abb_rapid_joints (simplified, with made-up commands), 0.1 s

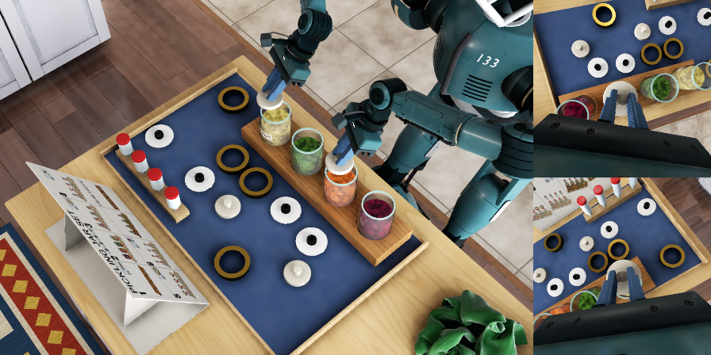R joints 126 55 -122 124 -106 71 81, 479 -245 217, 53 -10 -84, -19 -98 -1, 18. L joints 122 19 -111 111 -89 61 71, 450 0 219, 40 -15 -90, -35 -94 0, 18. Torso joints 364. Base. Camera 1039 682 1497, -28 -47 -84, -84 54 -2
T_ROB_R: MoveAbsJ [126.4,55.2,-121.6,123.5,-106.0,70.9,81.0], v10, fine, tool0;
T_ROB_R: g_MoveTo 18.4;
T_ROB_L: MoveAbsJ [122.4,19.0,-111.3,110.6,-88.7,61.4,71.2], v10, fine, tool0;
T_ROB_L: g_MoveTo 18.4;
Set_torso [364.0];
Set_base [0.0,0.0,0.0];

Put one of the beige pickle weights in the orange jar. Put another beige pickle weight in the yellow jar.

T_ROB_R: MoveAbsJ [126.5,55.3,-121.3,125.9,-106.1,72.1,83.5], v100, fine, tool0;
T_ROB_R: g_MoveTo 8.2;
T_ROB_L: MoveAbsJ [122.9,18.6,-111.5,112.7,-89.1,61.1,73.4], v100, fine, tool0;
T_ROB_L: g_MoveTo 8.3;
